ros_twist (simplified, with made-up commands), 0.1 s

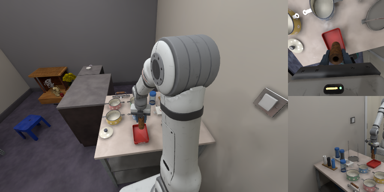R 446 4 930, -1 -1 -100, -37 -93 1, 37. Base. Camera 5 125 1491, 74 -23 -63, -30 -95 0

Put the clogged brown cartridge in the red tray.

twist: {linear: {x: -0.007, y: 0.008, z: -0.042}, angular: {x: 0.02, y: -0.01, z: 0.03}}
gripper: {position: 0.031}
cmd_vel: {linear: {x: 0.000, y: 0.000}, angular: {z: 0.00}}
